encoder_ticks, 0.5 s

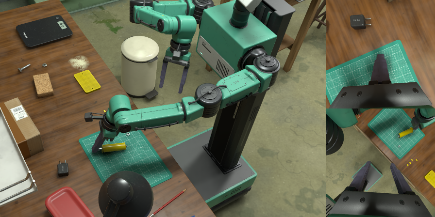R joints 94 20 -65 103 -94 100 41, 366 56 201, 26 23 -94, 65 -76 0, 60. L joints 85 8 -86 26 -95 63 0, 670 58 26, 38 -12 -92, -31 -95 0, 0. Torso joints 736. Camera 991 853 1236, -40 -53 -75, -85 52 9
3112,2274,1312,3217,973,3187,2510,60,3012,2137,1069,2349,962,2768,2051,0,736

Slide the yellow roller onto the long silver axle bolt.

3112,2274,1312,3217,973,3187,2510,60,3014,2204,1055,2471,949,2771,2113,0,736
